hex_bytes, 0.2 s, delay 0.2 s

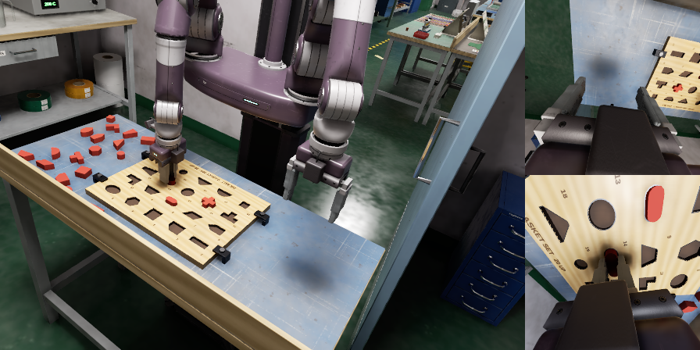R -184 643 896, -3 99 12, -55 9 -83, 20. L 166 447 587, 0 100 -1, -84 0 55, 94. Base. Camera 682, 8 55 83, 99 -15 0

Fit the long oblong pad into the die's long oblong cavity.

7E87F282078E87D7F4FFF8018057FE800800800000800800800
